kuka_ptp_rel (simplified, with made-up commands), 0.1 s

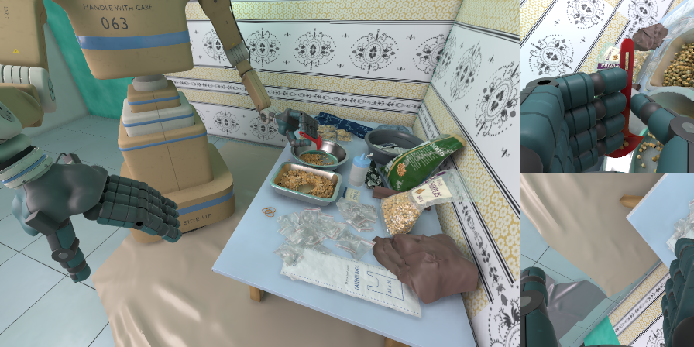R joints 55 11 61 32 -93 -76, 698 -109 217, 8 35 -93, 0 94 35, 156, tips 0 -96 181, 43 93 184, 14 93 184, -14 93 184, -43 93 184. L joints -24 27 76 -149 -48 -141, 346 547 150, 97 24 4, 17 -54 -82, 6, tips 0 43 181, 43 11 166, 14 11 166, -14 11 166, -43 11 166. Torso joints 221. Camera 1057 18 575, -74 32 -59, 40 92 -1

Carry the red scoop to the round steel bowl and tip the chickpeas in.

L: PTP_REL {A1 -1.26, A2 2.73, A3 3.75, A4 -0.24, A5 6.77, A6 -0.74}
L: GRIP(3.9)
